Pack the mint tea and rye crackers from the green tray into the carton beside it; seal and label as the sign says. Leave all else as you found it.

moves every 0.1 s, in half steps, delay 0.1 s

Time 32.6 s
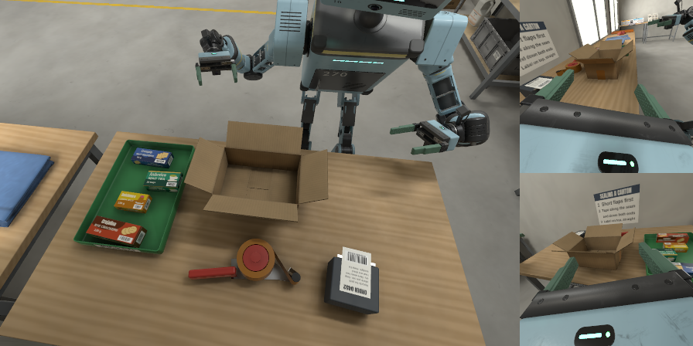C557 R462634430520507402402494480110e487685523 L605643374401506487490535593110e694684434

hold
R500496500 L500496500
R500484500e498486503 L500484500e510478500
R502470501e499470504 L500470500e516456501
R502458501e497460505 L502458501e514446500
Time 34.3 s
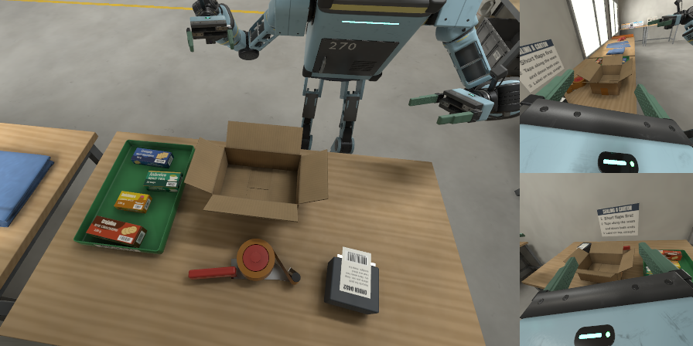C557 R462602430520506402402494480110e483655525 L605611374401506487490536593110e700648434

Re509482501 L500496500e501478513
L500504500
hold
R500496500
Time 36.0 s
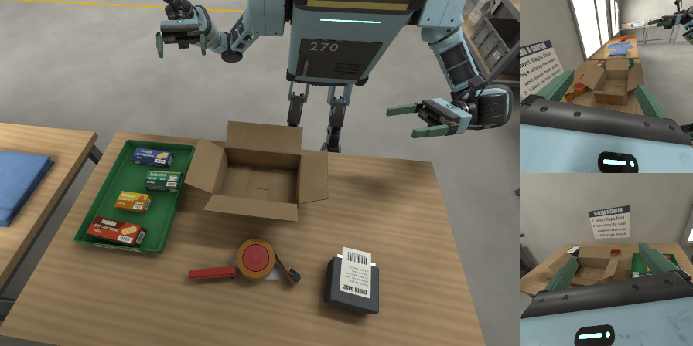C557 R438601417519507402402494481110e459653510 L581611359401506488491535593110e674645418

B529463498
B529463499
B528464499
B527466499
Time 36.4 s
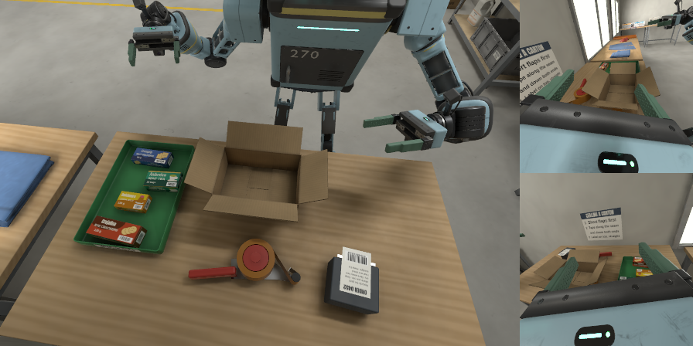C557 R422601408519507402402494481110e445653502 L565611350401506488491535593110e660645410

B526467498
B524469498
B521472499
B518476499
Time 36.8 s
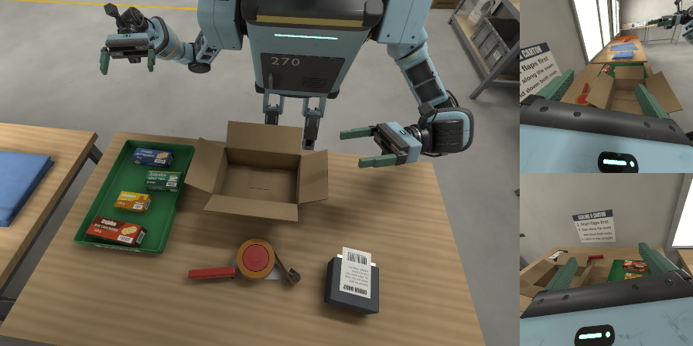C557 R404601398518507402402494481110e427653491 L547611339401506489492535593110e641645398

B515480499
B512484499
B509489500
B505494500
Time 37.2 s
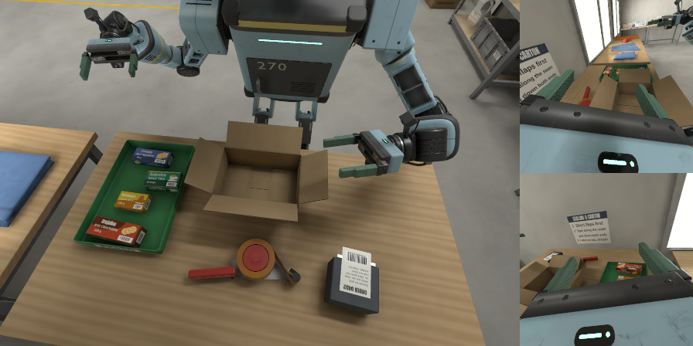C557 R395601393518507402402494482110e419653487 L537611334401506489492535593110e633645393

hold
hold
hold
hold
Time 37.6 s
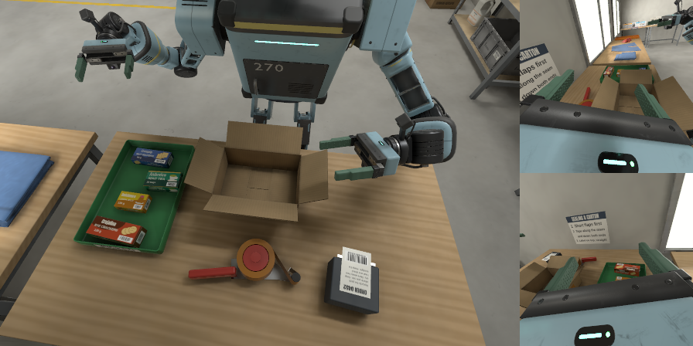C557 R394601392518507402402494482110e418653486 L537611333401506489492535593110e632645393

hold
R495494494507492493466 L505500496492498497500
R490488486515484486500 L512498494482498495500
R493478468514478480500 L512498486469494488500
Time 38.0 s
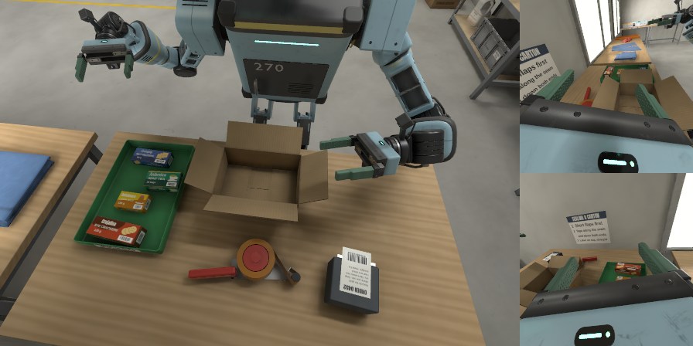C557 R393600391522510403403498478095e412649486 L538610333401507488491539592110e633644393

R503470451510474475500 L508502479459490481500
R511468435506472470500 L507512473453490472500
R518474425507474466500 L507524469452490464500
R525482415508476461500 L508530467451490461500
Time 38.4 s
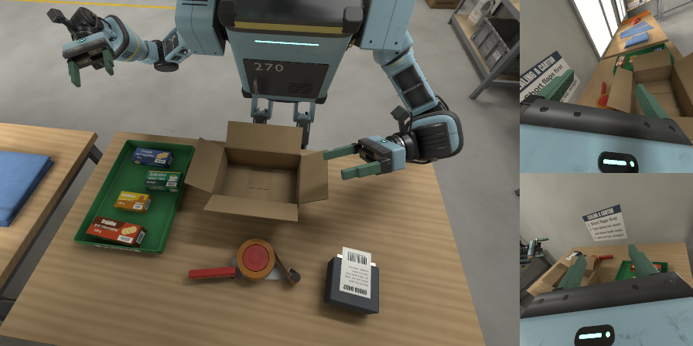C557 R394595382540511409409516462076e400642480 L539611329403516479494563578110e634642392

R531492407509478460500 L507532469451490458500
R537502401508484457500 L511524471450488460500
R543512401510488454500 L515510471446488465500
R546524403510496451500 L519498472442488472500
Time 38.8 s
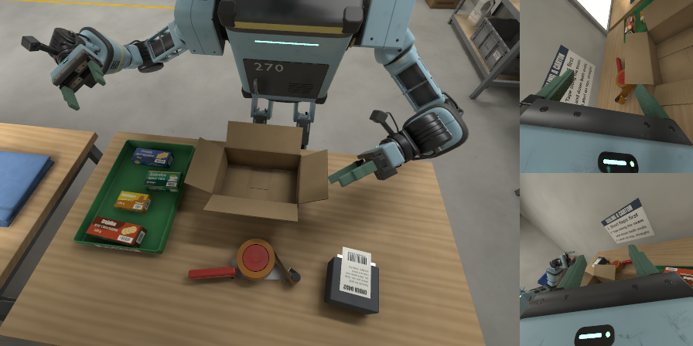C557 R401593362557502418426545450076e389635468 L541618322414533462511586549110e637637389

R546534406509504448500 L523488474437488478500
R544540413511512449500 L524482480434488479500
R537546423512518452500 L523478484432490479500
R531552431513524453500 L518480488430492478500
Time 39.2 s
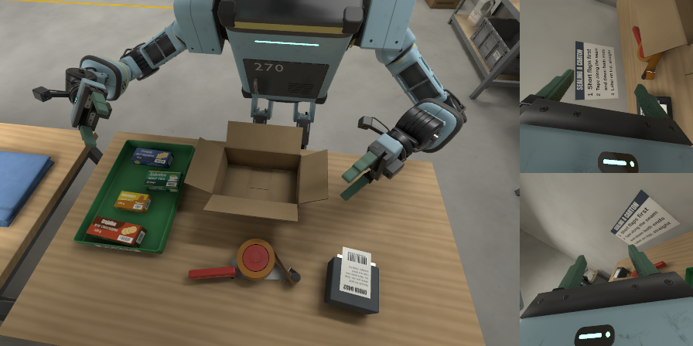C557 R411601339552486416451576457076e388636456 L546615316425523437528596502110e641638395

R528554439515528457500 L513486492432496475500
R527552448517524468500 L508490496438500474500
R528552453517520475500 L506496499441502473500
R529552459518514481500 L506498502441506473500
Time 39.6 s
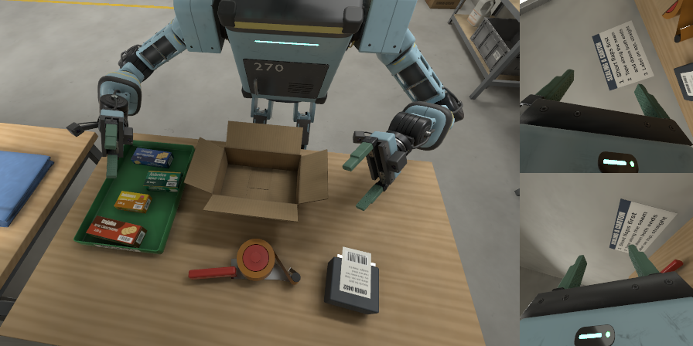C557 R417612326532485407468591474076e382628451 L549612314430503429546578458110e643639400

R532554461520508489500e478452448 L508498506439510472500
R533552467521502495500e488468450 L515498510436512473500
R534550472519498497500e492474455 L520498514435514474500
R528546478519494497500e493474461 L526496518434516476500
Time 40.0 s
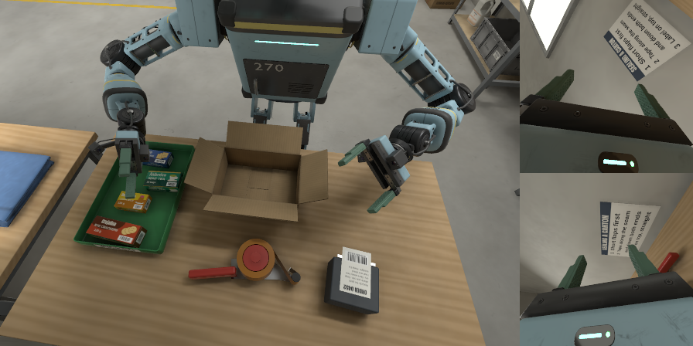C557 R424623318527496404475596489076e379620440 L551612316424487437555538426110e651628402

R521546480522494496500e495474465 L533494523434516476500
R513546482527498492500e494468467 L533492526434518476500
R504546483531500490500 L534492528434520476500
R499550487532500496500 L532494525437520475500
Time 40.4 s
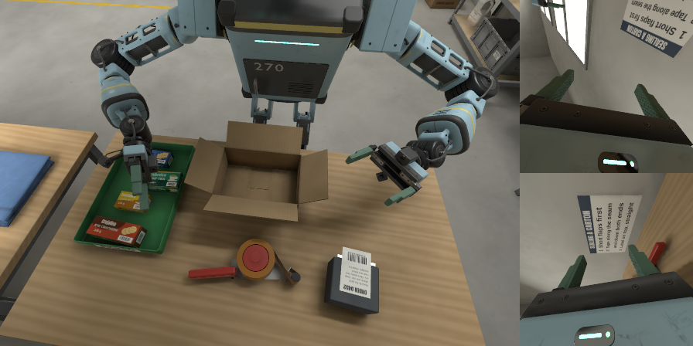C557 R428633313529512405480598506076e378613433 L558611321413475457547485413110e656618403

R499548492532498500500 L528494522438518474500
R497546498531496505500 L525498520440518470500
R498542503529496508500 L520498517444516468500
R496536512529498511500 L514500512444516465500
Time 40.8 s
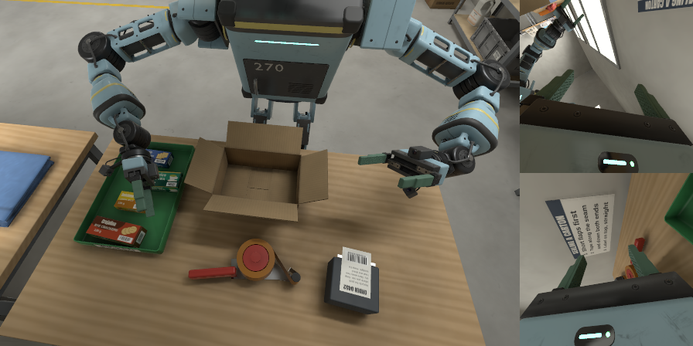C557 R428643311530533411478594527076e377603426 L564610325404481480527439426110e657613402

R495534518531502512500 L509504509444516461500
R492530526531508512500 L507508505445514457500
R493526531531512512500 L506510502444514454500
R492526539534516511500e500476493 L506512502444514454500
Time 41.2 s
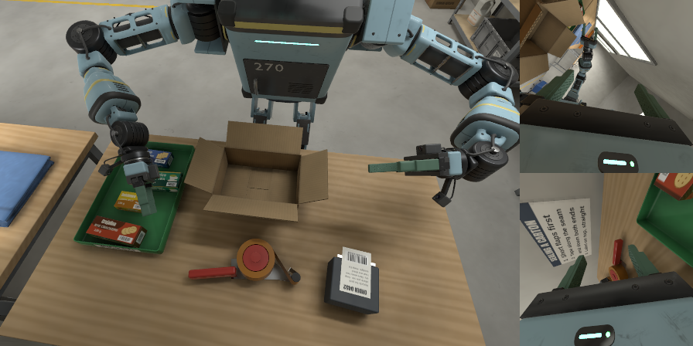C557 R426650316523554419472583548076e377596424 L566611327400506494497409458110e656609398

R492526543535518512500e504480488 L504512501446514455500
R491526548537520516500e504484483 L504510501444514454500
R492528550538522519500e507490476 L506510499443516455500
R490530556540526520500e510490468 L508512499445516457500
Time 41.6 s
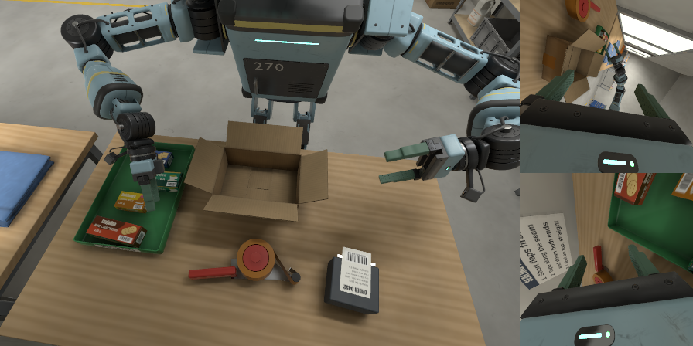C557 R424655326506576435473564572076e378592421 L566613327408538495462408500110e656605396

R488526560540528523500 L511506495442514457500
R485526563542530524500 L516504491443512460500
R481524565540532526500 L521498488440512460500
R480522564538532529500 L526496484441514459500
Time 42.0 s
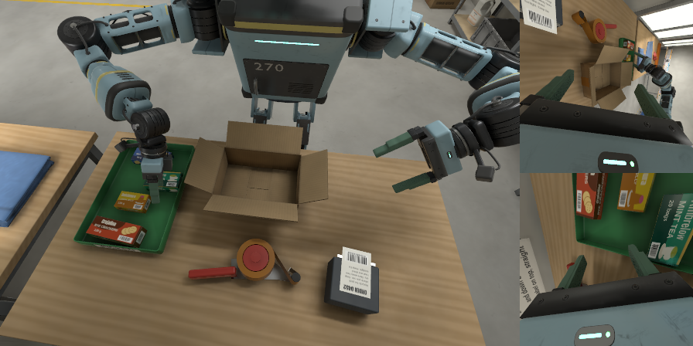C557 R422661337484589458480539590076e380591415 L569615326421559484440429536110e657602396

R480518564535530530500 L530494482445514459500
R482516561531528529500e525498454 L530492485449514462500
R484512555524524529500 L527490489453516462500
R490510546519518525500 L522490493464514468500
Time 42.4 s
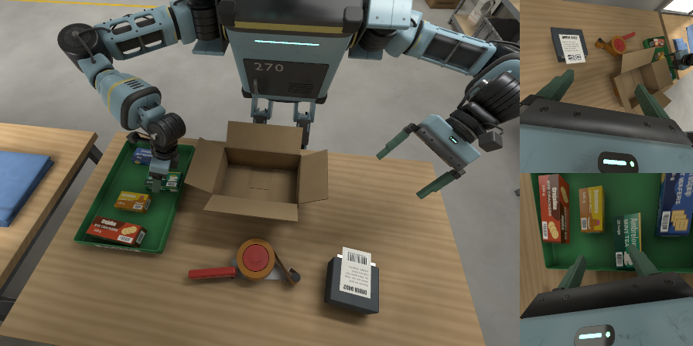C557 R417665353455589491498508600076e386590403 L575613323440570461430477567110e659598399

R496512537513514516500 L511496495474508477500
R500510522508508510500 L504500498485504487500
L500500500
L500500500
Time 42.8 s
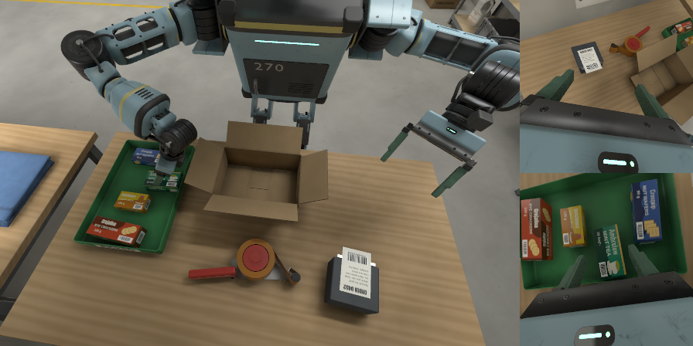C557 R416667360445583503506500600076e388592400 L578612322448571452432500573110e659597400

hold
hold
R490526500
R477552501
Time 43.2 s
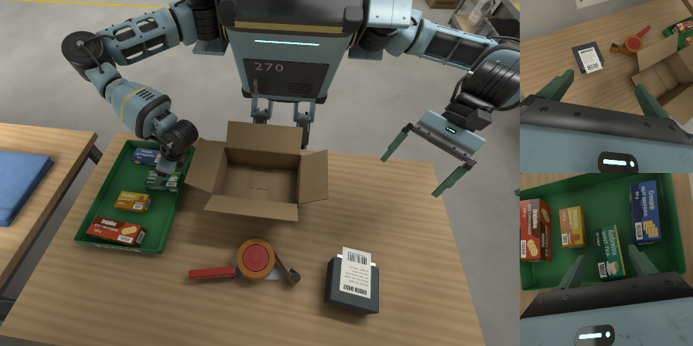C557 R416668359445584503505500600076e388592400 L578612322448571452432500573110e659597400

R468564504501498498500
R464562502
R467552502e498516506
R474540502e497508505
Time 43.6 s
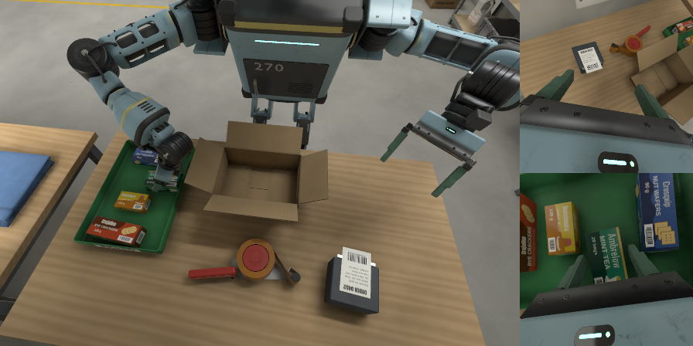C557 R408682360446584503505499600076e387598402 L577612322448571452432500573110e659597400

R487522501
hold
hold
hold
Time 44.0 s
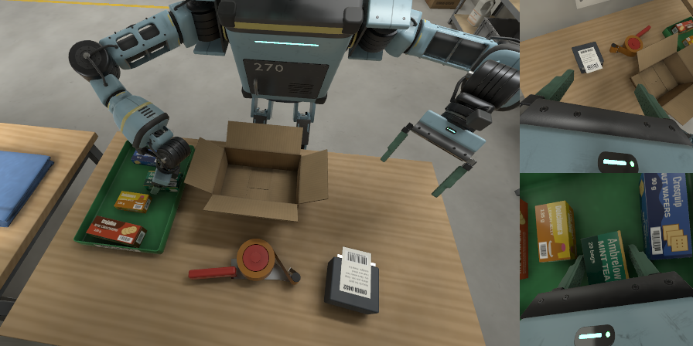C557 R407685360446584503505500600076e387599402 L577612322448571452432500573110e659597400

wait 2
R500500500500500500496
hold
R500500500500500500496
hold
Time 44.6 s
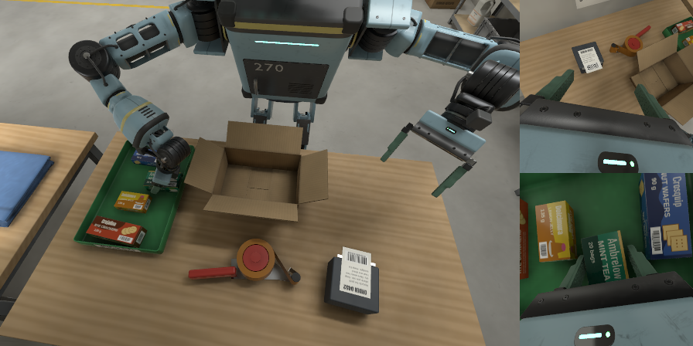C557 R407685360446584503505500600067e387599402 L577612322448571452432500573110e659597400

R500500500500500500496
hold
R500500500500500500496
hold
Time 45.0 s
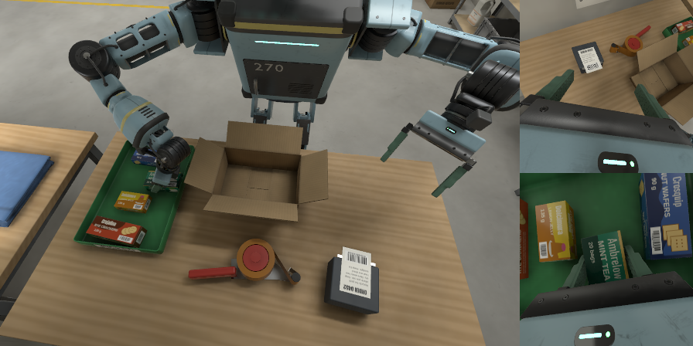C557 R407685360446584503505500600060e387599402 L577612322448571452432500573110e659597400

R500500500500500500496
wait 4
R500500500500500500506
hold
hold
R500484500
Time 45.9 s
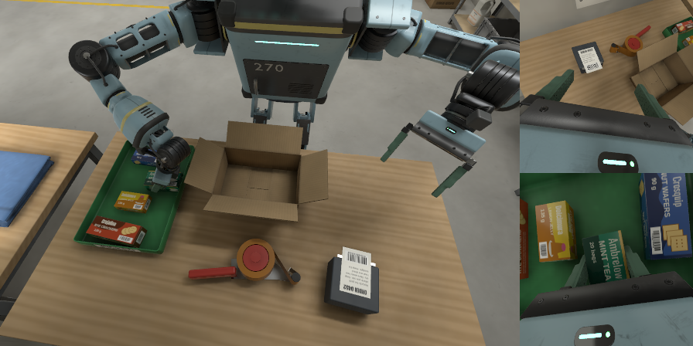C557 R407685360446584503505500600059e387599402 L577612322448571452432500573110e659597400

R500458500
R504430501502496497500
R514410508510490490500
R529398508515480481500
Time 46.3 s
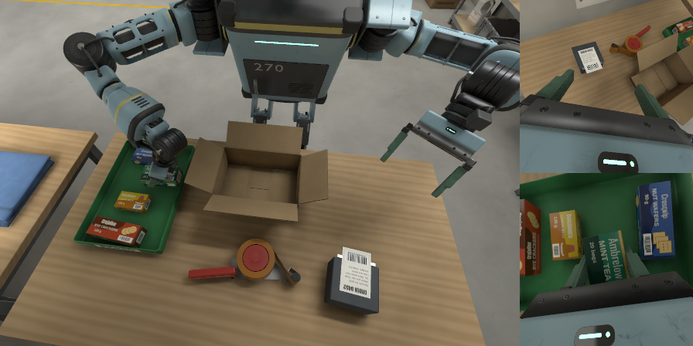C557 R407674360447585503502498600059e385595405 L577612322448571452432500573110e659597400

R548394502519470477500e493452517
R567402488515460479500e506452495
R584416471506452485500e514456476
R596436457499446492500e525468457
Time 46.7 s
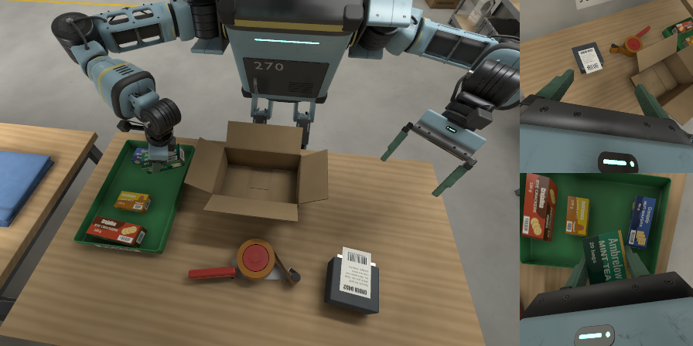C557 R422650358461592498471489595059e384583407 L577612322448571452432500573110e659597400

R604450448492446497500e538470441
R611468446487446501500e550474432
R614484448485448504500
R618494450487448505500
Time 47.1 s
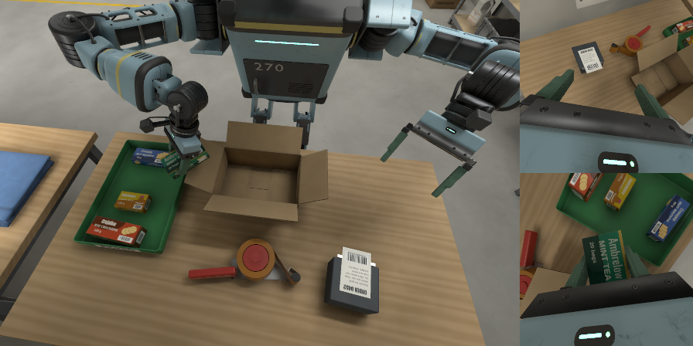C557 R446643347466591476435496576059e395578392 L577612322448571452432500573110e659597400

R619502456487450505500
R620512464487452505500e577500435
R622520473488454506500e585502437
R622526483489458505500e589512443
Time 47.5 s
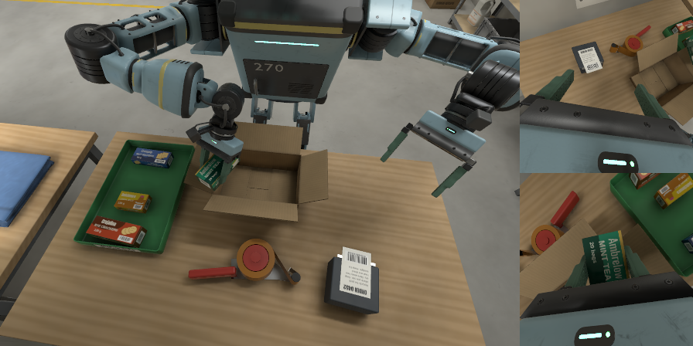C557 R472645339474586456412498548059e413578377 L577612322448571452432500573110e659597400

R622530490492460501500e588518451
R619532500494462501500e585520459
R615534510497466498500e582522467
R595532515500474497500
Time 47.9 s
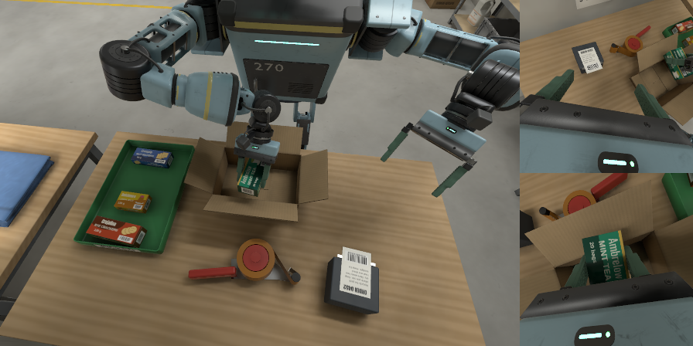C557 R499652339487584447402498522059e432582368 L577612322448571452432500573110e659597400

R570524515500482497500
R540512509500490497500
hold
hold
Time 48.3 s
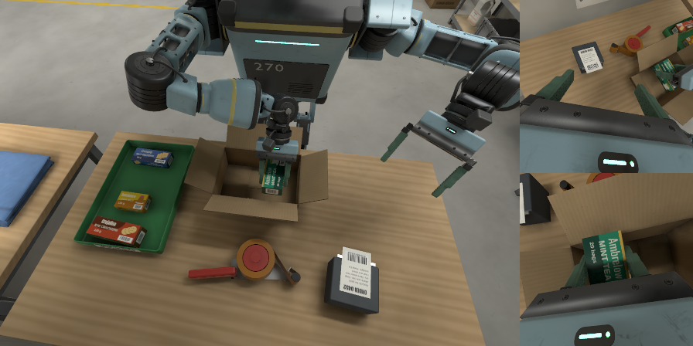C557 R509655342493584446401500513059e439585366 L578612322448571452432500573110e659597400

R500500500
R500500500
R502516501
R503542502
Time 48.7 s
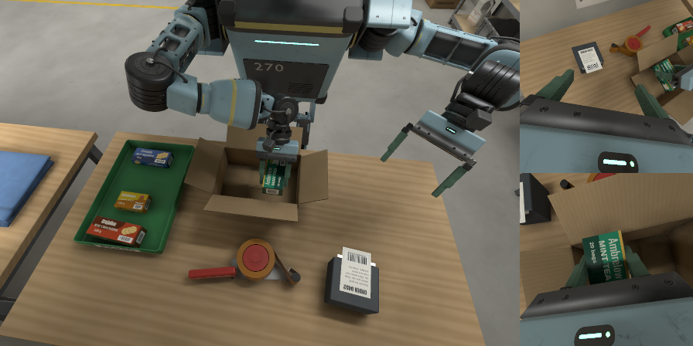C557 R509657342493584446401500513059e440586365 L578612322448571452432500573110e659597400

R503566502
R500578503
R500582503
R502578501
